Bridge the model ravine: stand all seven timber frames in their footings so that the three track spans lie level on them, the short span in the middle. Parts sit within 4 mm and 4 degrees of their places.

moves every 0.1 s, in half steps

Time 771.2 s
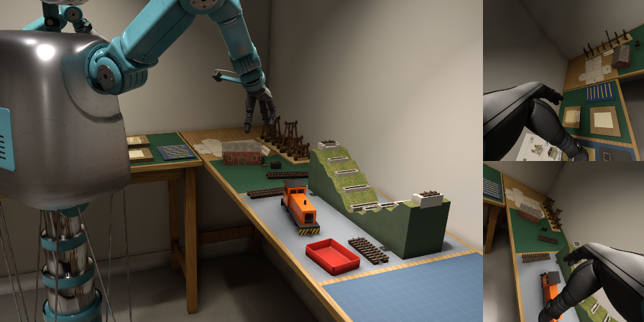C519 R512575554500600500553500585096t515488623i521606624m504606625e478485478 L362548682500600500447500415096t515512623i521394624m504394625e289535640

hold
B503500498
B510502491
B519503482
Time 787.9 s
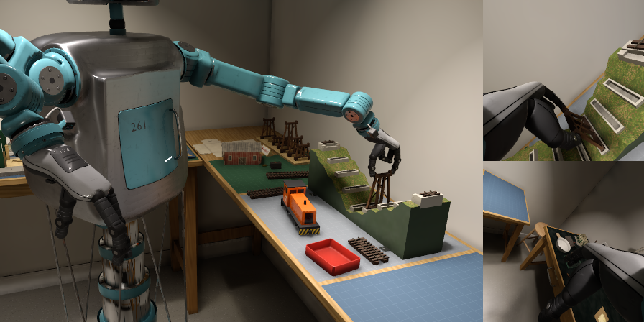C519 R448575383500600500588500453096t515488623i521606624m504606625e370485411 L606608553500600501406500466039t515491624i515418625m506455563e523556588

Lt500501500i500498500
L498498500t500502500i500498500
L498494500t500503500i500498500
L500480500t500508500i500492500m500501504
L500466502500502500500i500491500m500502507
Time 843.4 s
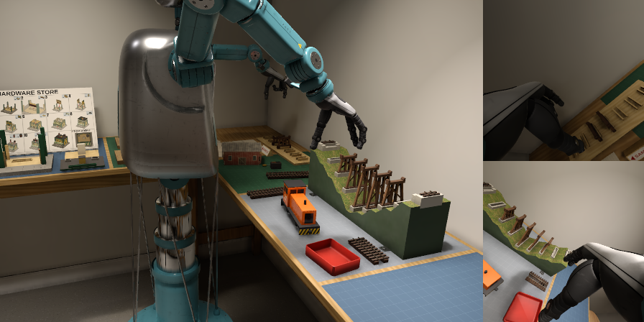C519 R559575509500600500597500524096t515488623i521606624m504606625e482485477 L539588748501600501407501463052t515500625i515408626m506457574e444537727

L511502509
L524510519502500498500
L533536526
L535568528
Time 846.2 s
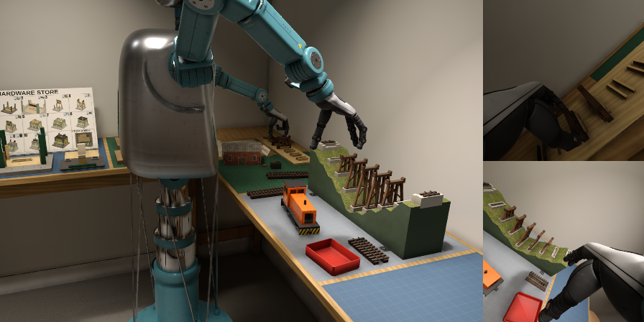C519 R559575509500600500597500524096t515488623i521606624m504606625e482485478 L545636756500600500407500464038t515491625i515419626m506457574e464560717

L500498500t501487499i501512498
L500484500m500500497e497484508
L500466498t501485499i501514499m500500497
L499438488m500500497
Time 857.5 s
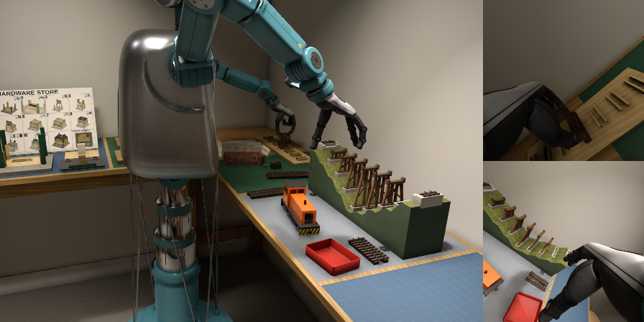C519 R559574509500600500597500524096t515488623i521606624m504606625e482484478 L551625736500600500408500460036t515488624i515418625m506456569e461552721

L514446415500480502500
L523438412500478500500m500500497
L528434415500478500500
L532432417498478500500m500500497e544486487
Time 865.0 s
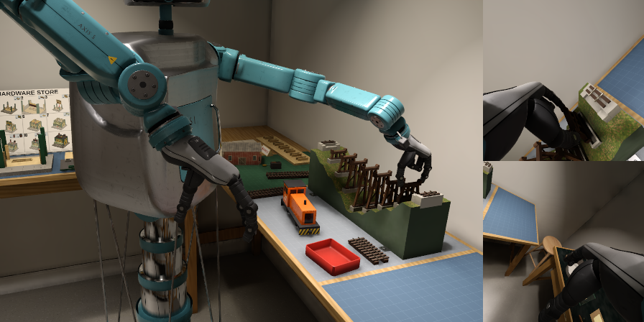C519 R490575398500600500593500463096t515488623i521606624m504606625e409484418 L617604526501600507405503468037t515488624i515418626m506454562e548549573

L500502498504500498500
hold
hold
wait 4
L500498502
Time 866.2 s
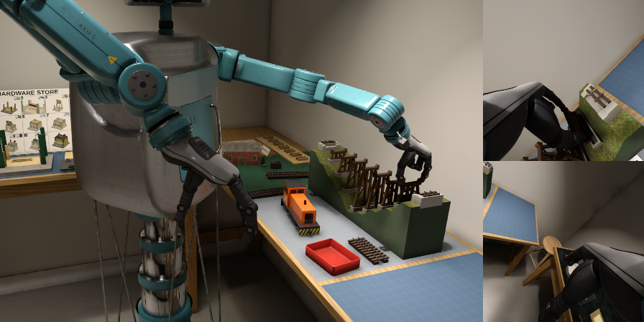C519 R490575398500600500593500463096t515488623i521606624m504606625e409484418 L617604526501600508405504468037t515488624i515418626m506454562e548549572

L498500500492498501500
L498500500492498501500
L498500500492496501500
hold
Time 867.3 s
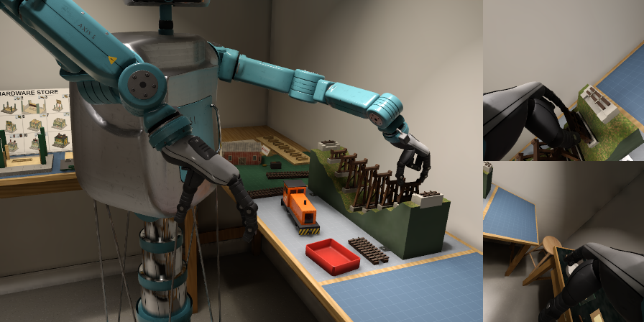C519 R490575398500600500593500463096t515488623i521606624m504606625e409484418 L616604526500600500406501465037t515488624i515418626m506454562e548549575

L502502500502500500500
L502502500506500501500
L502500500508500501500
L502500498506502501500
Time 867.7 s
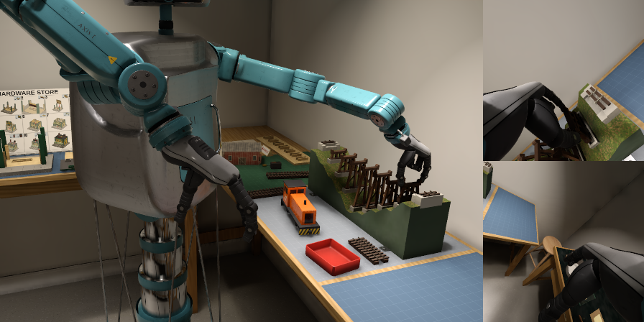C519 R490575398500600500593500463096t515488623i521606624m504606625e409484418 L616604526500600503406501465037t515488624i515418626m506454562e548549573

L502502500504502500500
L500502500502500500500
L500500500
hold
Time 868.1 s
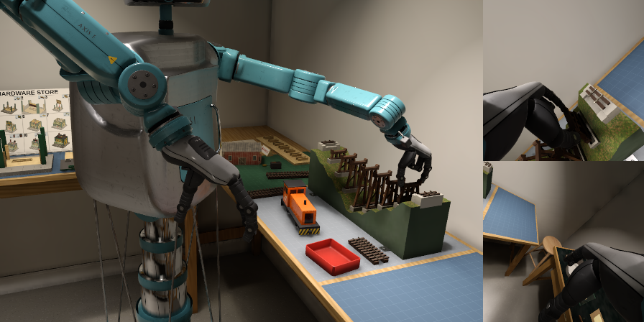C519 R490575398500600500593500463096t515488623i521606624m504606625e409484418 L617604526500600505406502465037t515488624i515418626m506454562e547549572

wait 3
L500498500
L502498500504500502500
L502498498507500505500
L500502496507500505500
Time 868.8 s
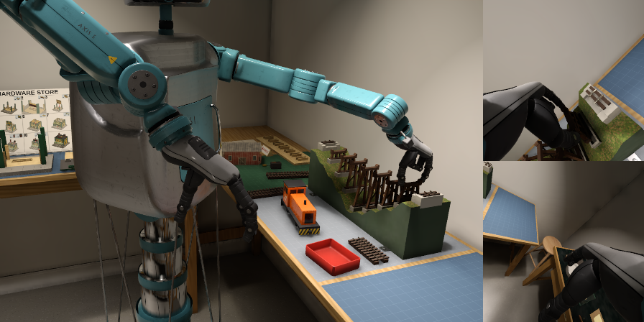C519 R490575398500600500593500463096t515488623i521606624m504606625e409484418 L617604526497600509406501465037t515488624i515418626m506454562e547548570

L500506498
L500510500
L500508500
L500500500
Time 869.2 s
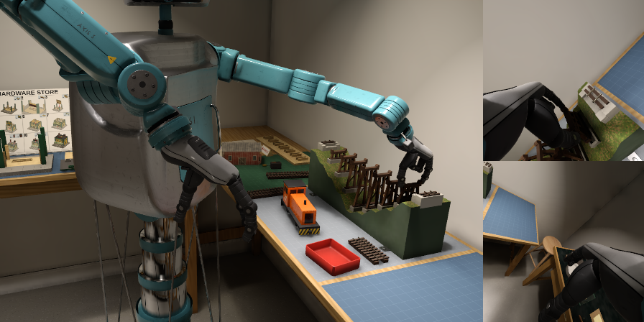C519 R489574398500600500593500463096t515488623i521606624m504606625e409484418 L617605525497600510406501465037t515488624i515418626m506454562e547549568

hold
hold
hold
hold
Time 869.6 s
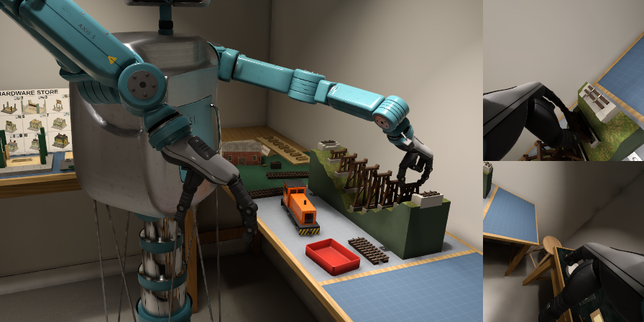C519 R490575398500600500593500463096t515488623i521606624m504606625e409484418 L617605525497600510406501465037t515488624i515418626m506454562e547549568

hold
L500494502
L500490502
hold
L500496498
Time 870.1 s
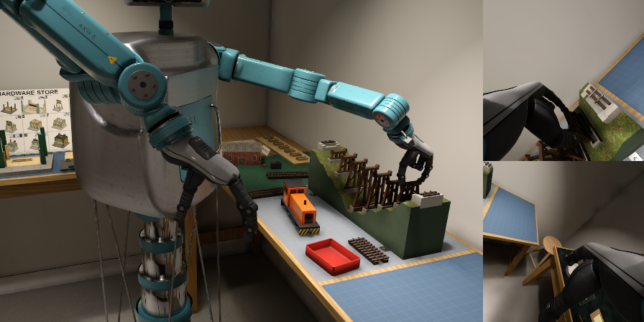C519 R490575398500600500593500463096t515488623i521606624m504606625e409484418 L617603526497599510406500465037t515488624i515418626m506454562e547548568

hold
hold
hold
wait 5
L500502502498498500500
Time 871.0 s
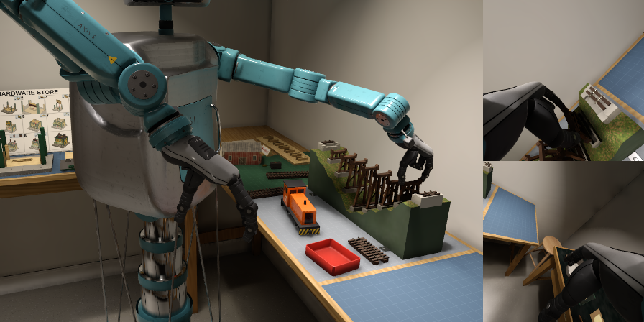C519 R490575398500600500593500463096t515488623i521606624m504606625e409484418 L617603526497600509406500465037t515488624i515418626m506454562e547548568

L498502502494498499500
L496502502492500497500
L496500502490500497500
L498500502490500497500
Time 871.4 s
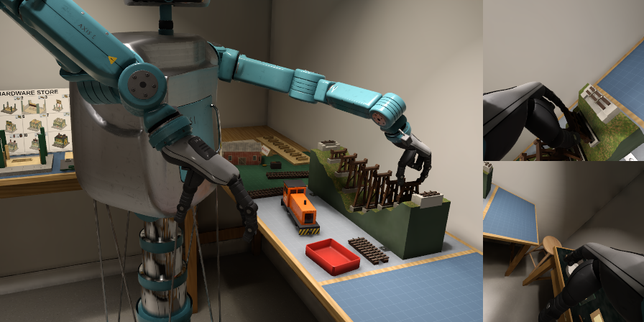C519 R490575398500600500593500463096t515488623i521606624m504606625e409484418 L616603526499600503406500465037t515488624i515418626m506454562e548549572

L498502500492500497500
hold
L500502500498500500500
hold
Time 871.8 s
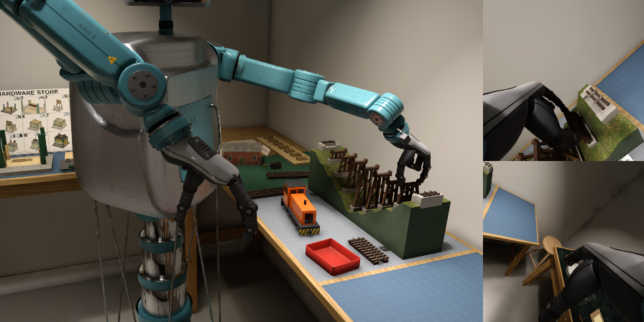C519 R490575398500600500593500463096t515488623i521606624m504606625e409484418 L616604525500600501406500465037t515488624i515418626m506454562e548550575

hold
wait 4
L500502500
L500506500
L500508500
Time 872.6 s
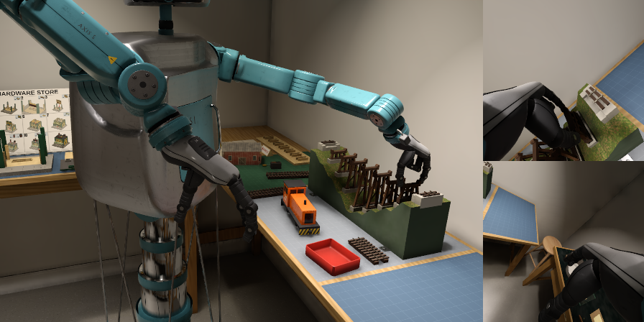C519 R490575398500600500593500463096t515488623i521606624m504606625e409484418 L616605526500600500406500465037t515488624i515418626m506454562e548550575

L500508500
L500508500
L500510500
L500510500
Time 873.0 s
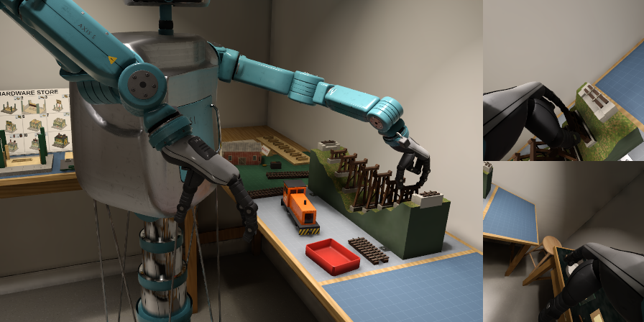C519 R490575398500600500593500463096t515488623i521606624m504606625e409484418 L616606525500600500406500465037t515488624i515418626m506454562e547551574

L500510500
hold
hold
hold
hold
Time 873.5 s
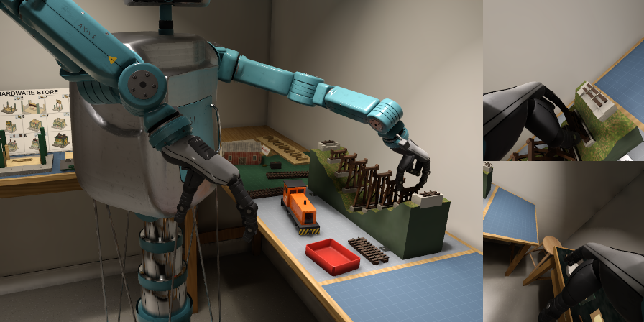C519 R490575398500600500593500463096t515488623i521606624m504606625e409484418 L616607525500600501406500465037t515488624i515418626m506454562e547551574

Le494518499
Le490532497
Le487538494
Le485536490
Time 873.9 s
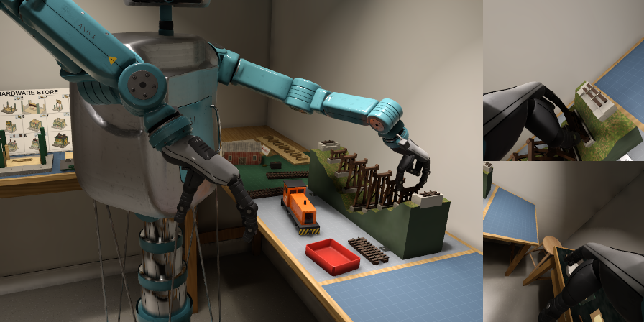C519 R490575398500600500593500463096t515488623i521606624m504606625e409484418 L616607525500600500406500465037t515488624i515418626m506454562e546557573

Le481536488
Le482534486
Le482532484
Le480530479
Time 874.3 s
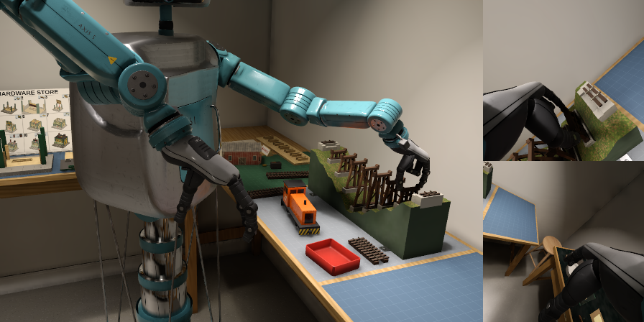C519 R490575398500600500593500463096t515488623i521606624m504606625e409484418 L616607525500600500406500465037t515488624i515418626m506454562e542564570

Le481526477
Le479526475
Le481522476
hold
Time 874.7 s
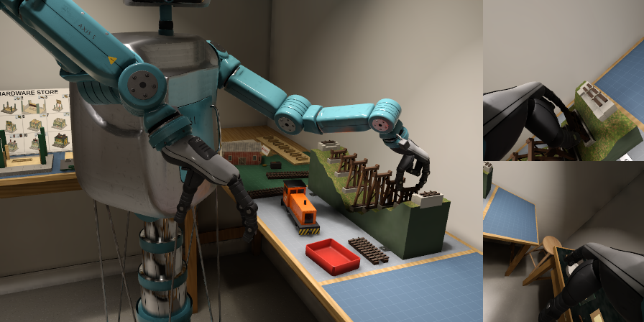C519 R490575398500600500593500463096t515488623i521606624m504606625e409484418 L616607526499600500406500465037t515488624i515418626m506454562e538569565

L500500500
hold
hold
hold
Lt501492500i501508500
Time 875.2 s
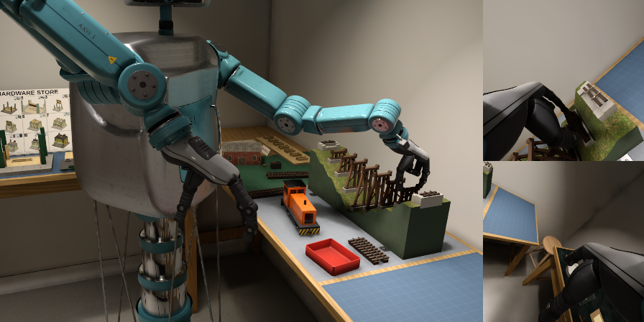C519 R490575398500600500593500463096t515488623i521606624m504606625e409484418 L616607526500600500406500465037t515488624i515418626m506454562e538569565

Lt500499500i500501500
Lt500501500i500499500
Lt500501500i500499500
L500502498t500502500i500498500
Lt500503500i500498500
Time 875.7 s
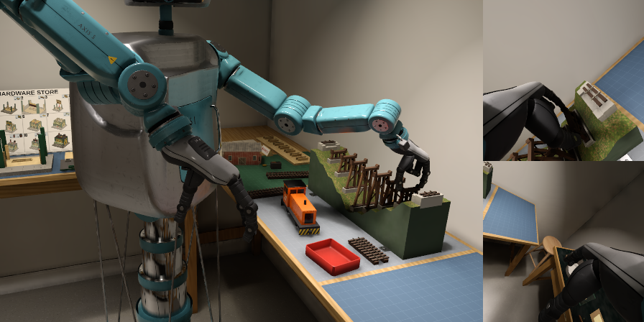C519 R490575398500600500593500463096t515488623i521606624m504606625e409484418 L616608525500600500406500465041t515491625i515416626m506454562e538569564

L500500500t500508500i500493500m500501504
Lm500502507
Lm500502507
Lm500501507
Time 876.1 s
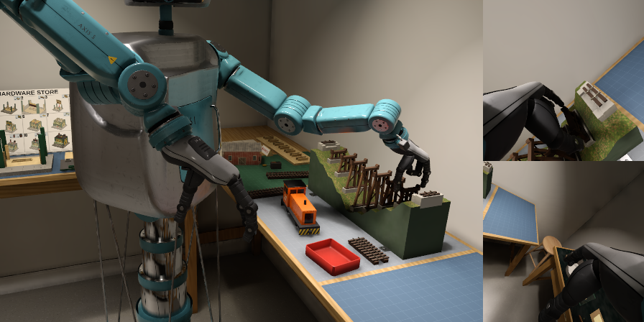C519 R490575398500600500593500463096t515488623i521606624m504606625e409484418 L616608526500600500406500465050t515498625i515409626m506457570e538569564

Lm500500505
hold
hold
L500496500m500500501
